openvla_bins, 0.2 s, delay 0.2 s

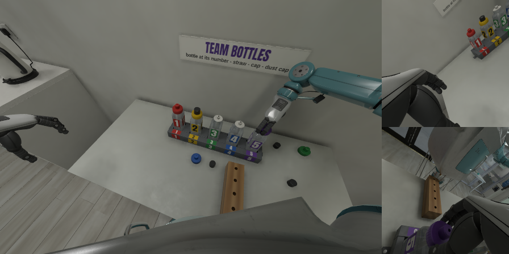R 310 9 533, 0 63 78, -76 51 -41, 43, tips 15 12 124, 22 71 126, 3 70 125. L -428 49 381, 0 62 79, -26 76 -60, 85, tips 15 3 124, 21 -97 125, 4 -97 125. Base. Camera 622, 0 -62 -78

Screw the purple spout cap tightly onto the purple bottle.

128 127 129 128 163 172 76 128 128 128 128 128 128 128 128 128 128 128 128 128 128 128 224 128 128 128 128 128 128 128 128 128 128 128 128
